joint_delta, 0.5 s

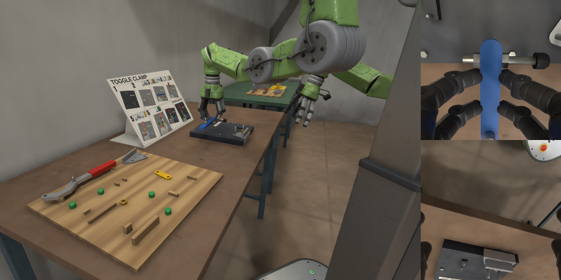R joints -5 -46 60 96 155 123 -8, 371 -97 111, 15 31 -94, -91 42 0, 126, tips 18 -74 147, 18 74 147, -18 74 147, -18 -74 147. L joints 6 -19 81 37 42 -123 78, 498 241 102, 0 1 -100, -76 -65 0, 14, tips 18 14 146, 18 -16 146, -18 -15 146, -18 14 146. Torso joints 801. Base. Camera -330 617 391, 84 -38 -39, -40 -91 1

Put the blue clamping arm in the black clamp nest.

R501492512494503496501500 L384579464448496513619486t500477488i500532483m500531483r500469483 T499 B500500500
